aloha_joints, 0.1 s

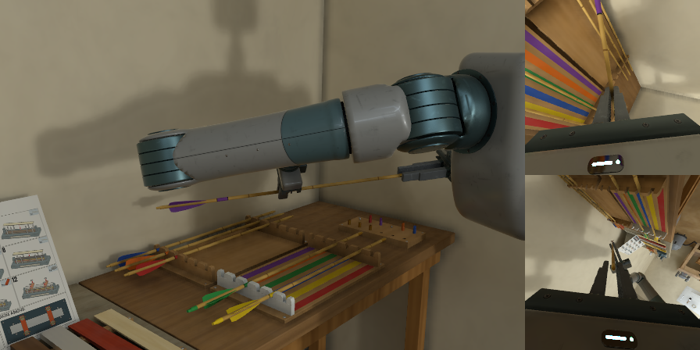R joints 13 21 -1 117 95 -73 114, 540 -95 250, 24 96 -10, -93 20 -31, 20. L joints 67 60 -79 131 34 -62 -21, 625 226 211, 71 -25 -66, 67 -9 74, 7. Torso joints 824. Base. Camera -620 803 581, 90 -38 -23, -39 -92 0
[1.167, 1.048, -1.381, 2.292, 0.597, -1.084, -0.369, 0.06, 0.231, 0.368, -0.014, 2.038, 1.653, -1.273, 1.991, 0.15, 0.824, 0.000, 0.000, 0.000]

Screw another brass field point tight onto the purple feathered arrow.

[1.255, 1.015, -1.395, 2.230, 0.824, -1.143, -0.468, 0.00, 0.229, 0.351, 0.003, 2.032, 1.652, -1.296, 1.331, 0.15, 0.824, 0.000, 0.000, 0.000]
